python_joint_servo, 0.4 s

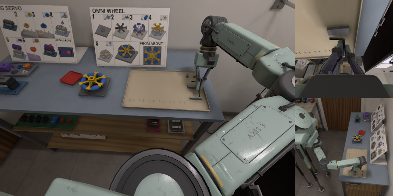R joints 54 106 -95 82 -64 111 -154, 693 -136 54, -42 -5 -91, 6 -100 3, 5. Torso joints 605. Base. Camera 230 16 488, 60 13 -79, 21 -98 0
arm.servo_j([0.939, 1.850, -1.651, 1.431, -1.124, 1.938, -2.696])
arm.gripper.move(0.005)
torso.move(0.605)
base.move(0.000, 0.000, 0.000)

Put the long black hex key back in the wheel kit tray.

arm.servo_j([0.927, 1.849, -1.686, 1.433, -1.126, 1.927, -2.787])
arm.gripper.move(0.000)
